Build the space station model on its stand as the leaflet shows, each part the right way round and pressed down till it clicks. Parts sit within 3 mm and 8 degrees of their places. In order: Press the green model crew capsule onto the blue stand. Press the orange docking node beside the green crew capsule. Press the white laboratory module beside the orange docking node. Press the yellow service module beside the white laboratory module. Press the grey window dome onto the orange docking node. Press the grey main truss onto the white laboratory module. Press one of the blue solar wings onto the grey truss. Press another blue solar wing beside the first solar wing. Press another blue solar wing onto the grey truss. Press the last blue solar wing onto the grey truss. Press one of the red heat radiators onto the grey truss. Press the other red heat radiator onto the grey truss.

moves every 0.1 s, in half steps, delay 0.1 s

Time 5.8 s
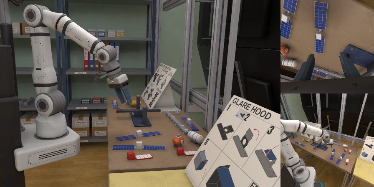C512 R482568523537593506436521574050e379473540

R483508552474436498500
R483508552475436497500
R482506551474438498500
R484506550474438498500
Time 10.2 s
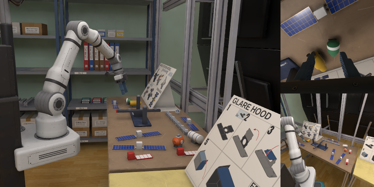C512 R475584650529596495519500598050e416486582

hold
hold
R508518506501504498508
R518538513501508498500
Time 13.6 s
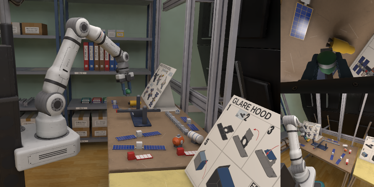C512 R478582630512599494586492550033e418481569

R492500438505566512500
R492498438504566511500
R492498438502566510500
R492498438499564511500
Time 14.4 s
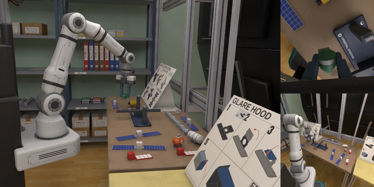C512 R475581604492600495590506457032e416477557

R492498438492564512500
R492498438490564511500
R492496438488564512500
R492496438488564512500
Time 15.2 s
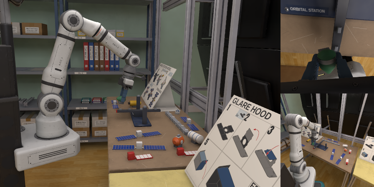C512 R472581580471596496520502402032e417476549

R498520490497508501500
R499508497
hold
hold
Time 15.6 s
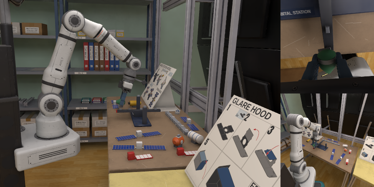C512 R472584578470595496514500401032e418477549

R499500497501500494500
R498502495503500488500
R498502495504500487500
R500502496504500487500
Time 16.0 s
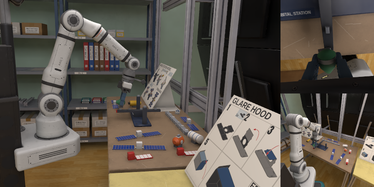C512 R472584577475597498514501401032e415476548

R499504497503500488500
R499506497502500492500
R499508497
R500506500
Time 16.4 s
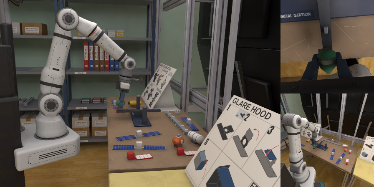C512 R472586577482598499514502401032e412475547

R500506500
R500508500
R500512500
R500514500
R500518500
R500522500
hold
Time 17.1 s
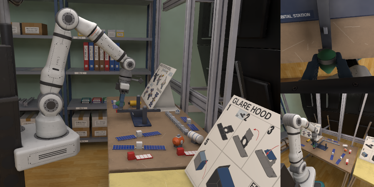C512 R472586577483599499514502401032e413475547

hold
R500514500
R500508500
R500500500
R500494500
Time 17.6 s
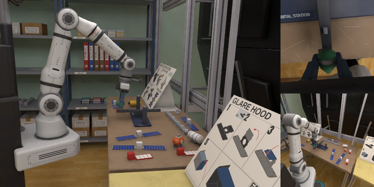C512 R472586577482598499514502401032e412475547

R500492500
hold
hold
hold
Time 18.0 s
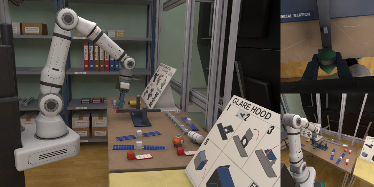C512 R472585577482598499514502401032e412475546

R498500499
R498502499
R498504499
R500506500
R500506500
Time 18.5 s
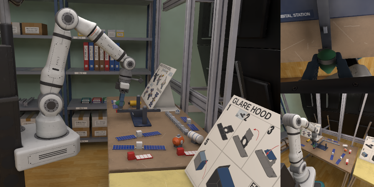C512 R471585577482598499514502401032e412475547

R502506501
R500506500
R500510500
R500514500
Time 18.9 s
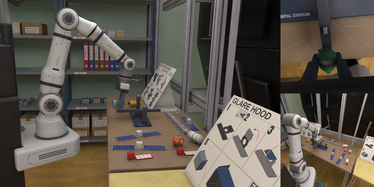C512 R471586577482598499514502401032e412475547

R500518500
hold
hold
R500506500
R500494500
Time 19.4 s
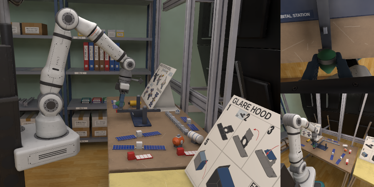C512 R471586577483598499514502401032e412475547

R500492500
hold
hold
hold
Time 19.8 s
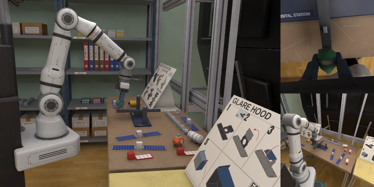C512 R471585577482598499514502401032e412475546

hold
R502502501
R503504499
R503504499
R500504500
R500506500
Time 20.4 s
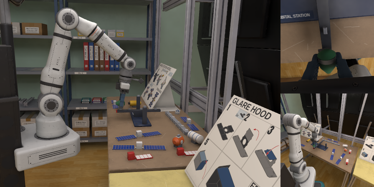C512 R472585576482598499514502401032e412475547

R500506500
R500510500
R500514500
R500516500
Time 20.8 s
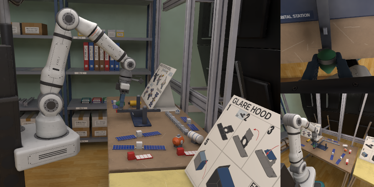C512 R472586577483598499514502401032e413475547

hold
R500518500
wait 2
R500504500
R500494500
R500492500
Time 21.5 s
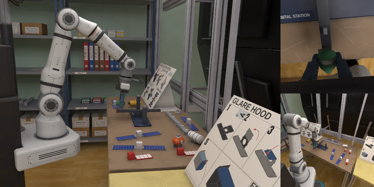C512 R472586577482598499514502401032e412475547

hold
hold
hold
R496500500
R493502501
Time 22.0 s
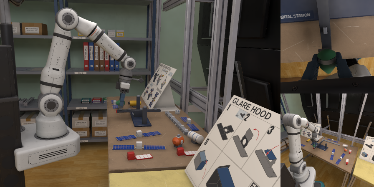C512 R472585577482598499514502401032e412475546

R495502502
R499504502
R500506500
R500506500
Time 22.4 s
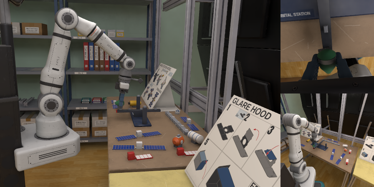C512 R471585577482598499514502401032e412475547

R500506500
R500510500
R500514500
R500518500
hold
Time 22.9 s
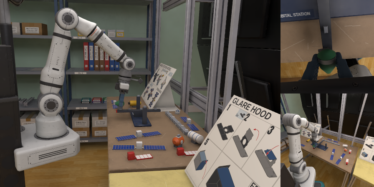C512 R471586577483598499514502401032e412475547

hold
R500506500
R500494500
R500492500
hold
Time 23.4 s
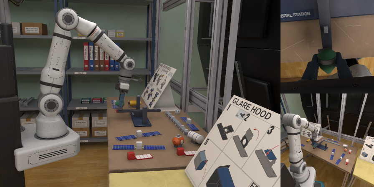C512 R471585577482598499514502401032e411475546

hold
hold
R500500500
R502502501
R504504502
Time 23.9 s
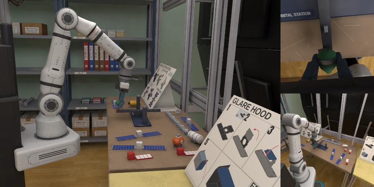C512 R471585577482598499514502401032e412475546

R502504501
R502506501
R500506500
R500506500
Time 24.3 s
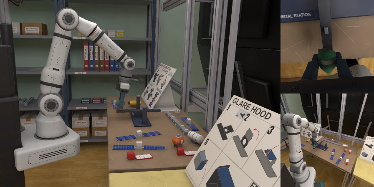C512 R472586577482598499514502401032e412475547

R500510500
R500514500
R500518500
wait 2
R500506500
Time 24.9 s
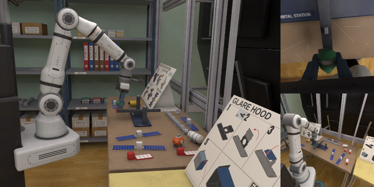C512 R472586577483598499514502401032e413475547

R500496500
R500492500
hold
hold
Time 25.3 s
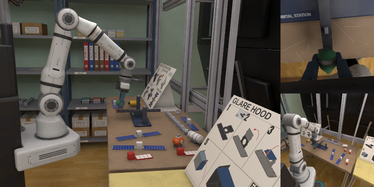C512 R472585577482598499514502401032e412475547

hold
R499500497
R498502495
R498504495
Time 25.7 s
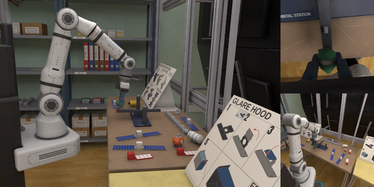C512 R471585577482598499514502401032e412475546

R499506497
R500506500
R502506501
R500506500
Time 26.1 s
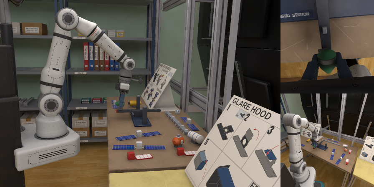C512 R471586576482598499514502401032e412475547

R500508500
R500512500
R500516500
hold
hold
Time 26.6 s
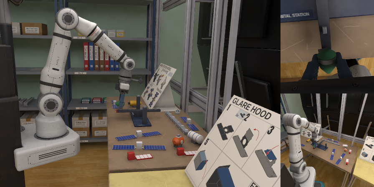C512 R471586576483598499514502401032e412475547

R500504500
R500494500
R500492500
R500492500
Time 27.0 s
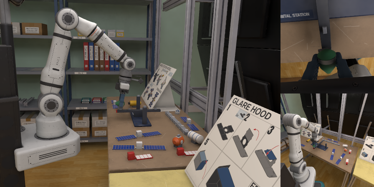C512 R471585576482598499514502401032e412475546

hold
hold
R502500501
R504502500
R506504501
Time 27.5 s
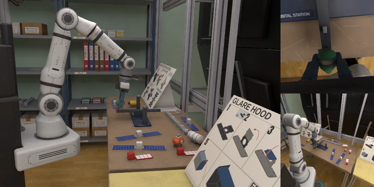C512 R472585576482598499514502401032e412475546

R504506502
R502506501
R500504500
R500506500
